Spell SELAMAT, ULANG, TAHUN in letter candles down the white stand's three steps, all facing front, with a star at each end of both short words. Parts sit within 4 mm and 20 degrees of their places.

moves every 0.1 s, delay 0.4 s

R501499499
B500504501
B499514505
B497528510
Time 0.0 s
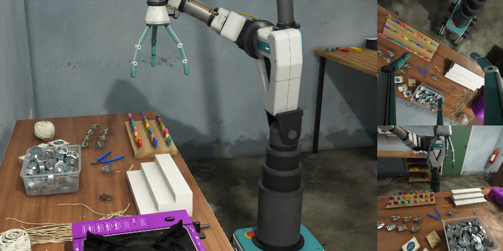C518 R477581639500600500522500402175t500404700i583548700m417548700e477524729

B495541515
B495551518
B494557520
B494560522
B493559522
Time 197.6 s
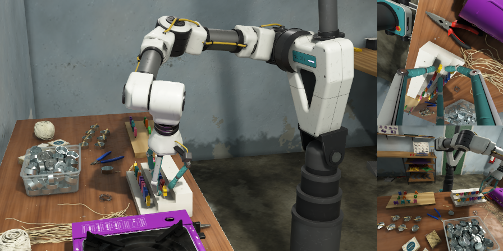C518 R484638546492593537402499480030t500479700i518511700m482511700e490548605

R493492567500525499500
R493496569500530499500
R493498570500533499500
R494498570500535499500
R494499570501535500500
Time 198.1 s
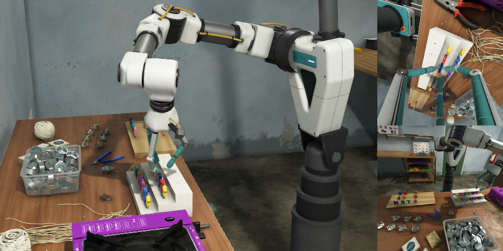C518 R482629564499593537400499498030t500479700i518511700m482511700e485541624

R495499570501535500500e503503576
R495499570500535500500e509502578
R495498570500535500500
R495499571500535499500
R495499571500534499500
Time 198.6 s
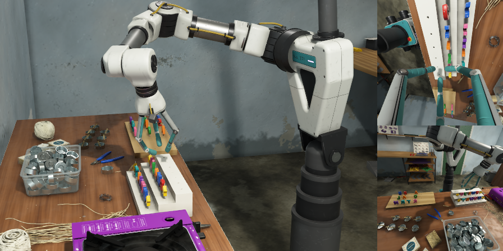C518 R480629594517593533411500546030t500479700i518511700m482511700e482542656

R496499571500534500500
R497498571500534500500e536512572
R498498570500534500500e541514569
R498499570500534500500e545516565
R498500570500535500500e549519561
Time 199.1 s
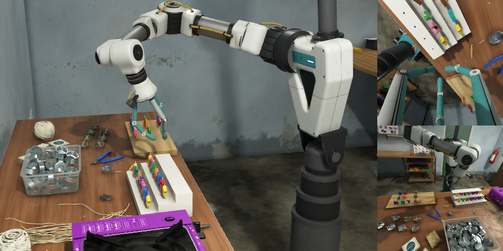C518 R479629620530593521442501581030t500479700i518511700m482511700e488544683

R498499570501535501500
R499498570501534501500
R500498570501534501500
R499499569500534500500
R499499569500534500500
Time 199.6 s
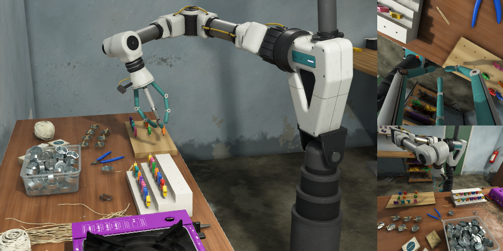C518 R477629652536593500494502600030t500479700i518511700m482511700e511552718

R500499569500534500500
R500498569501534501500
R501499568501535501500e543524517
R501500567501535501500e538524513
R501504564501534500500e535522510
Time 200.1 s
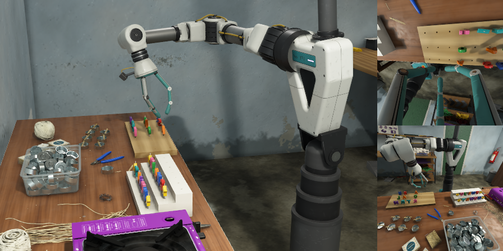C518 R476629681531593482544502590030t500479700i518511700m482511700e533563734

R501513553501532500500e529518507
R502522538501529500500e525516505
R502524521501523501500
R502522509501517501500
R502515502
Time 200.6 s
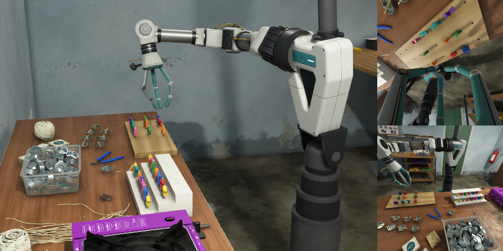C518 R475629706519594471579503561030t500479700i518511700m482511700e548571740

R502510500
hold
hold
hold
hold
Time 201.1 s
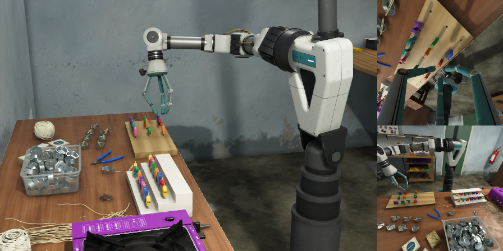C518 R475639713510594467593502537030t500479700i518511700m482511700e557576741

hold
R501499499
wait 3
R500509499500498500500t500503500i497498500m503498500
R499518500500495500500t500505500i496497500m505497500
R500523500t500505500i495497500
R500520500500497500500t500505500i495497500m505497500
R502512500t500505500i495497500m505497500
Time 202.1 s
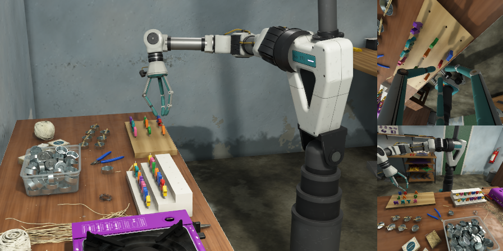C518 R475640713510594467593503537028t500480699i517510700m482510700e557576741

Rt500505500i495497500m505497500
Rt500500499i495497500m501499500
Rt500503499i497498499m503497499
Rt500508497i493495496m508494496
Rt500513496i490493494m513492494
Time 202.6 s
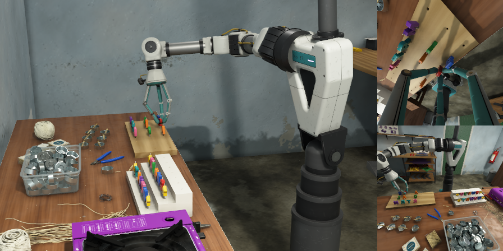C518 R474648713512594468591502541012t500487700i510506700m490507700e556575741

Ri490492495m512492495
Rt500512496i492492496m508492496
Rt500511496m506491496
Ri493492496
hold
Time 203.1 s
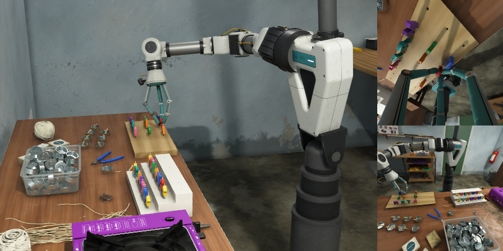C518 R474648713512594468591502541005t500488699i506505698m495505698e556575741

Ri494491497m506490497
R501496499
R501491499
R501481497e498503499
R502469494
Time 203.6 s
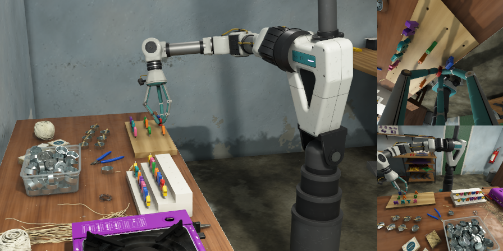C518 R474648713512594468591502541005t500488699i506504698m495505698e556575741

R502460488500497500500i495491496m505490496
R503456481500492500500
R502458472500484500500
R502464463500475500500i496491497m504491497
R501470457500468500500
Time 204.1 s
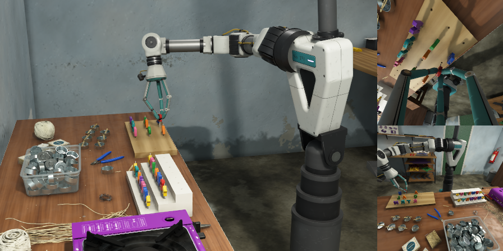C518 R474642712512594468591503541005t500487699i506504698m495504698e556576741

R501477453500463499500
R502482450500461499500
R502487448500460499500t500513496i497491498m503490497
R503491446499460500500
R503494445499460500500
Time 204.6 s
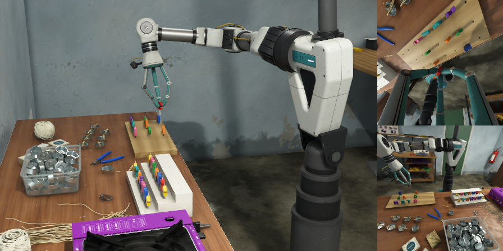C518 R475626698522594475570503571005t500487699i506503698m495504698e545569739

R503496445499460500500
R504497445500460500500
R504498444500461500500
R505499444499461500500
R505499444499460500500
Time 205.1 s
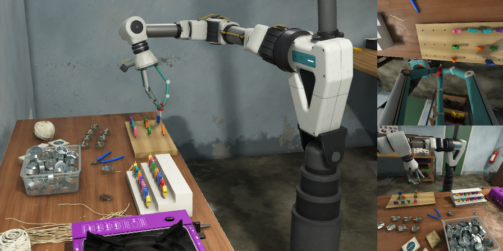C518 R476622676533594492518502598005t500486699i506503698m494503698e527559731

R505499444499460500500
R506499443499460500500
R506499443500461500500
R507499443500461500500
R508499443499460500500
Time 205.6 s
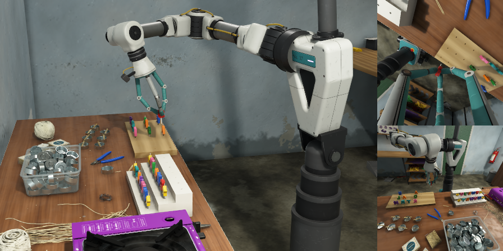C518 R477622656533594510466502594005t500486699i506503698m494503698e512553720

R509499443499460500500
R509499444499460500500e477466444
R509499444499461500500
R509498445500461501500
R510502447500461500500t500514495m503491498
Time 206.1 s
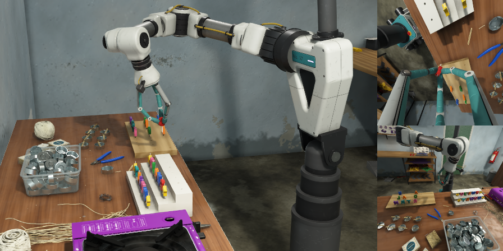C518 R479622633523594526419503559005t500486699i506503698m494503698e496548699

R509507450500463500500
R508512461500468500500
R506516477499476500500e495502478
R504516490499484500500e497505491
R502512498e499503499
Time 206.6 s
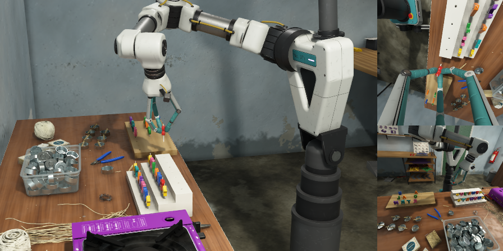C518 R481623611504594535400503505006t500487699i506503698m494503698e486538675

R501507499e499504502
R501502499e499504502
Re500502503
hold
R501499500
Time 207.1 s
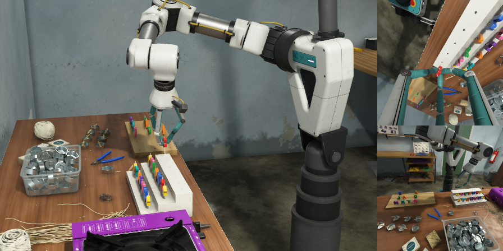C518 R481629603494594534403503476006t500487699i506503698m494504699e484539664

hold
hold
hold
hold
hold
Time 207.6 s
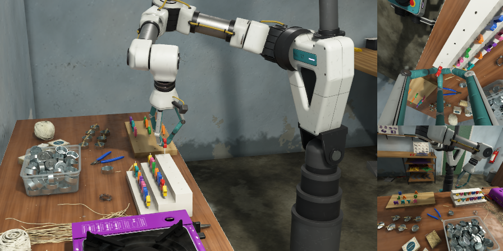C518 R482630603494594534403503476006t500487699i506503698m494504699e484539664

hold
R501500500499500500500
R500501502498500500500
R500503503497500500500
R500504503497500500500
R500505501
R500505500
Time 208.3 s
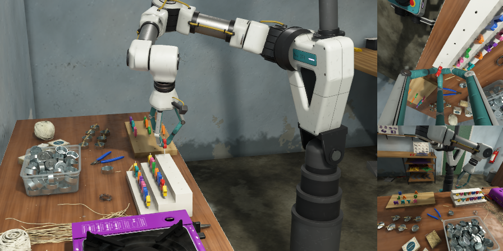C518 R482630603494594533403503476006t500487699i506503698m494504699e484539665

R501505499
R501505499
R502506499
R501506500
R501505500
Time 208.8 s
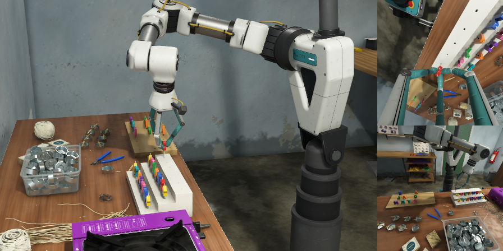C518 R481632604495595530403502476006t500487699i506503698m494504699e484541668

R501503500
hold
hold
hold
Rt500512496i498493498m502493498
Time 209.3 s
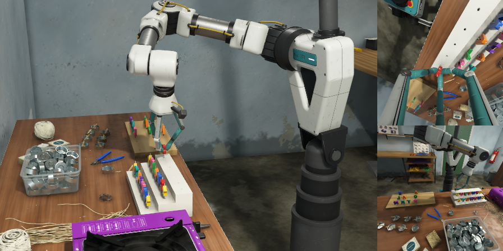C518 R481635604495595531403502476006t500487699i506503698m494504699e484542667

Rt500504498i499497499m501497499
Rt500499500i501500500m499500500
Rt500499500i501501500m499501500
Rt500499500i502501500m498501500
Rt500498500i503501500m497501500
Rt500495500i506503500m494503500
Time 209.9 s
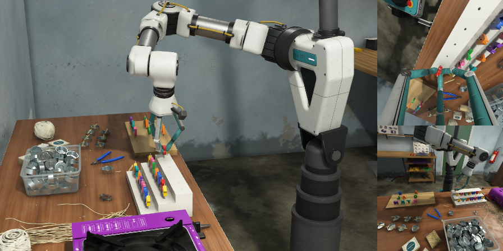C518 R481635604495595530403502476006t500486699i506503698m494504699e484542667

Rt500493500i509505501m490505501
Rt500496500i508505501
Rt500499500
Rt500501500m498501500
R501495499t500501500
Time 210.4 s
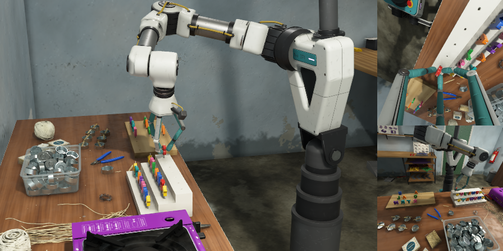C518 R481635604495595530403502476018t500480699i511506698m489507699e484542667

R502490499i501500500
R501480500
R501471503
R499470517500504500500
R497476534500510500500e512492537
R495486549501520500500e516499550
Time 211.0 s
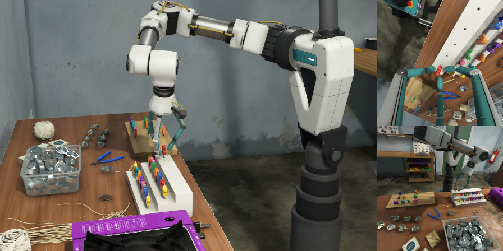C518 R481634604495595530403502476029t500479699i518510699m482510699e484542667

R493493556501528500500e518504553
R492497558501534500500e520509554
R492499559501537500500e523512554
R493499559501539500500e526514554
R493499560501540500500e529516552
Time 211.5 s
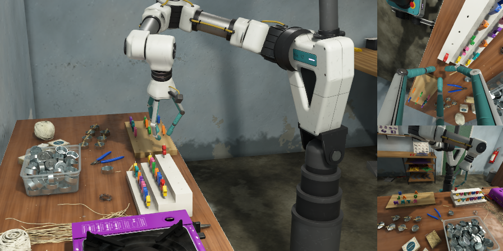C518 R480625613498595531401502486030t500479699i518510699m482510699e487538678

R494499560501540500500e532517551
R494498560501539500500e534517548
R495499560501539499500e536518545
R495499560501539500500e537519542
R496499560501539500500e537520539
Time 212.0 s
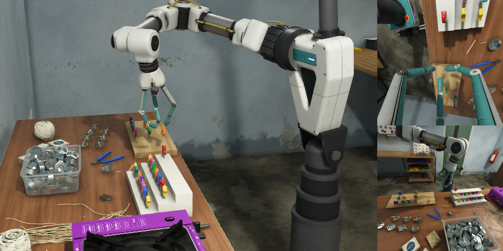C518 R477624641516595527410502544030t500479699i518510699m482510699e500544705

R496498561501539500500e538520536
R496498561501539499500e538519531
R497499560501540499500
R497499560501539500500
R498499560501539500500
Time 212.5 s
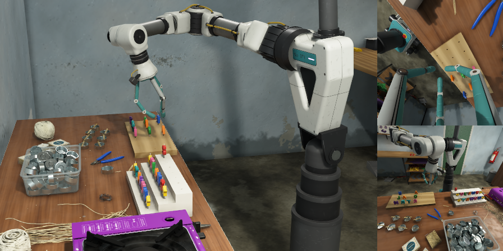C518 R475624666529595514450503586030t500479699i518510699m482510699e516552723

R498499559501539500500
R499499559500539499500
R499499559500539500500
R500500558500539500500
R500505556501539500500e525516508
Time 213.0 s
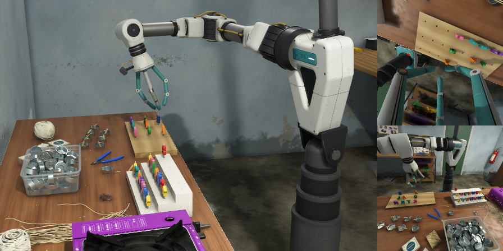C518 R474624688533594497500503600030t500479699i518510699m482510699e529559732

R501513553501539499500e522517507
R501523543501538500500
R502531531500535500500
R503531517500528500500
R503527507500521500500
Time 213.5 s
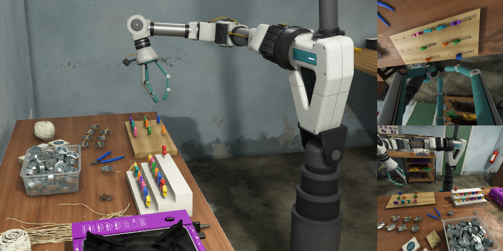C518 R472625714526594477560503580030t500479699i518510699m482510699e544567739

R502518501501512500500
R502511499
hold
R502501499500501501500
R502499499
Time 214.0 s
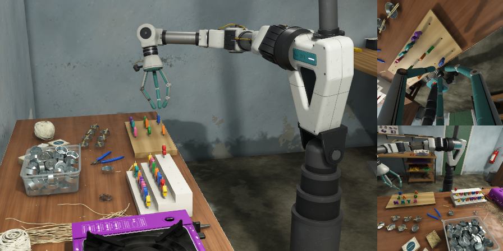C518 R472637724514594468588502547030t500479699i518510699m482510699e552572741

hold
hold
hold
hold
hold
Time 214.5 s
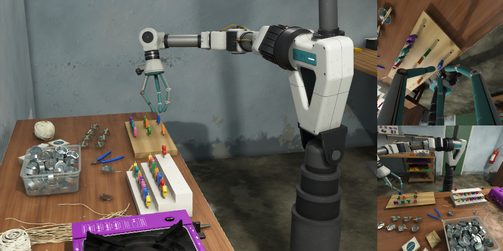C518 R472640724513594468590503544030t500479699i518510699m482510699e553572741

R503509499500505500500t500502500i499499500m502499500
R504518498500510500500t500504500i496498500m504498500
R504522499500510500500t500504500m504498500e505506501
R503518499t500504500i496498500m504498500e502504500
R502511499t500504500i496498500m504498500e499504499
Rt500504500i496498500m504498500
R502500499t500501500i496498500m504498500
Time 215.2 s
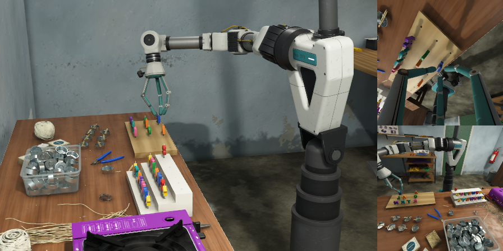C518 R472644724511594467592503538024t500482699i516509699m484509699e554573741

Rt500499500i496498500m504497500
Ri496498500m504497500
Ri496498500m504497500
Ri496498500m505497500
Ri496498500m505497500
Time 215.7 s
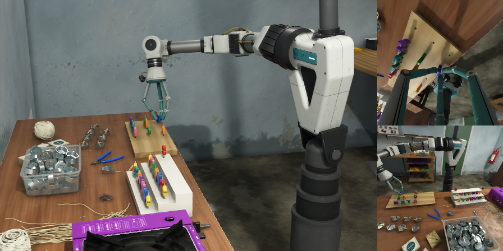C518 R472648724510594467594503535012t500484700i509506699m491506700e556575741

Ri496497500
Rt500505499i495497498m506497497
Rt500509497i491494495m511494494
Rt500512496i487492493m514492493
hold
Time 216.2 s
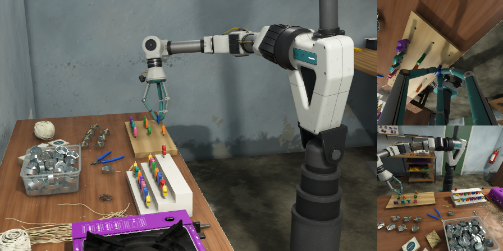C518 R473648724510594467594503535007t500483700i506503700m495503701e556575741

Rt500511496i487493494
hold
Rt500511497m514492494
hold
hold
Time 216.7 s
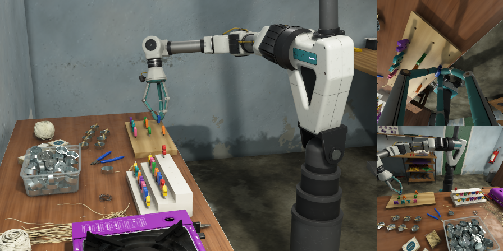C518 R472648724510594467594503535004t500485699i505503699m496503699e556575741

R501493498
R501487498
R502474496
R502463493500499500500
R503453484500495500500
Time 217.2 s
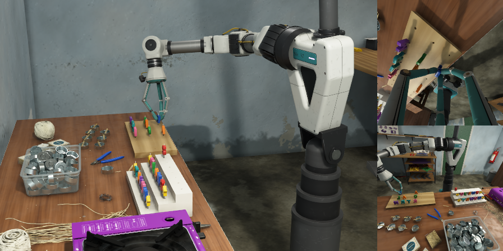C518 R472648724510594467594503535004t500486699i505503699m496503700e556575741

R503448475500488500500e486491498
R503450463500479500500e478489496
R503456454500470499500
R503464446500464499500
R504472441500461499500
